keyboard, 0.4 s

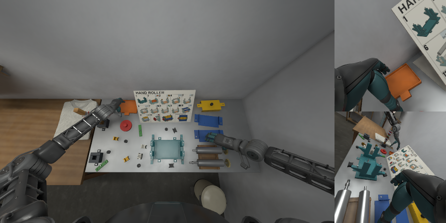R 295 719 65, 0 100 1, -85 0 53, 96, tips 15 -12 123, 21 106 124, 4 106 125, -13 107 122. L -348 800 334, 0 100 1, -3 1 -100, 96, tips 15 12 123, 21 -105 124, 4 -106 125, -13 -107 122. Base. Head 0 69. Camera 1722, 0 93 36, 100 0 0

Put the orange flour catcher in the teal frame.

L> d1 f47 x32 thumb 0 -18 1 index 0 18 1 middle 0 17 0 ring 0 18 0
